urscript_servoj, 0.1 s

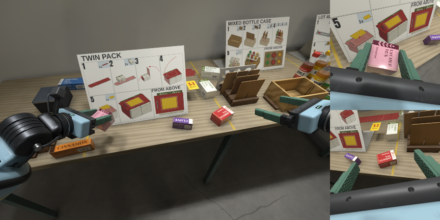R joints 23 48 13 126 -115 60 -5, 503 -335 200, 79 43 -44, 48 -88 0, 110. L joints 39 47 -21 131 -142 63 22, 512 221 146, 75 -37 -54, -44 -90 1, 54. Torso joints 452. Base. Head 0 46. Camera 168 0 528, 69 0 -72, 0 -100 0
servoj([0.4073, 0.8350, 0.2221, 2.2074, -1.9990, 1.0518, -0.0939]) # right
rq_move(0) # right
servoj([0.6755, 0.8235, -0.3582, 2.2801, -2.4707, 1.0970, 0.3855]) # left
rq_move(130) # left
set_torso([0.452])
set_base([0.000, 0.000, 0.0000])
set_head([0.0007, 0.8020])

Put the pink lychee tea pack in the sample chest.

servoj([0.4035, 0.8347, 0.2262, 2.2063, -1.9956, 1.0500, -0.0978]) # right
servoj([0.6783, 0.8203, -0.3612, 2.2808, -2.4753, 1.1017, 0.3872]) # left
rq_move(135) # left
set_base([-0.020, 0.021, 0.1024])
set_head([-0.0015, 0.8022])
